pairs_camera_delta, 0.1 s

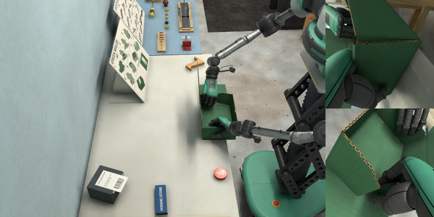R 245 -22 1845, -11 73 67, -1 68 -74, 0, tips 16 38 124, 21 50 125, 4 51 124, -12 49 122, -27 49 109. L 241 123 1672, -66 53 54, -3 70 -71, 6, tips 13 -37 122, 21 -58 124, 5 -59 124, -12 -59 120, -28 -61 110. Base. Camera 2085, -4 -72 -69

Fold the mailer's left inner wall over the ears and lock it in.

R: position x=+5 y=+9 z=+17 rotation rx=+1.1 ry=+0.2 rz=-0.7 thumb thumb_x=+1 thumb_y=+19 thumb_z=-7 index index_x=-1 index_y=-11 index_z=-5 middle middle_x=+0 middle_y=-2 middle_z=-1 ring ring_x=+0 ring_y=-2 ring_z=-1 little little_x=+1 little_y=-1 little_z=+0 | L: position x=-1 y=+7 z=+5 rotation rx=-0.4 ry=-0.1 rz=+0.4 grip=-6 thumb thumb_x=+1 thumb_y=-4 thumb_z=-2 index index_x=-1 index_y=+3 index_z=-1 middle middle_x=+0 middle_y=+2 middle_z=-1 ring ring_x=+0 ring_y=+0 ring_z=+0 little little_x=+0 little_y=+0 little_z=+0 | base forward=+0 left=+0 turn_left=+0.0
